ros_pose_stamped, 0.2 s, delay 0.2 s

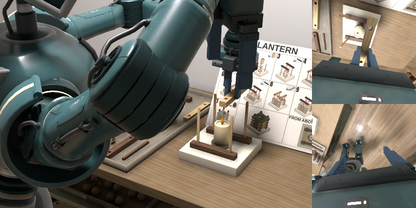R 312 -279 507, 0 0 -100, 0 -100 0, 110. L 545 214 212, -2 1 -100, 67 -74 -1, 19. Base. Camera 17 -953 799, 23 87 -44, 96 -26 -1
right_pose: {position: {x: 0.3120, y: -0.2786, z: 0.5068}, orientation: {x: 1.000, y: 0.000, z: 0.000, w: 0.001}}
right_gripper: {position: 0.1100}
left_pose: {position: {x: 0.5451, y: 0.2141, z: 0.2118}, orientation: {x: -0.934, y: -0.357, z: 0.006, w: 0.006}}
left_gripper: {position: 0.0187}
base: {forward: 0.0000, left: 0.0000, turn_left: 0.000}

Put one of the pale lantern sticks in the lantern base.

right_pose: {position: {x: 0.3122, y: -0.2786, z: 0.5063}, orientation: {x: 1.000, y: 0.000, z: 0.000, w: 0.000}}
left_pose: {position: {x: 0.5784, y: 0.1913, z: 0.1881}, orientation: {x: -0.933, y: -0.360, z: 0.002, w: 0.004}}
left_gripper: {position: 0.0000}
base: {forward: -0.0002, left: -0.0001, turn_left: 0.000}
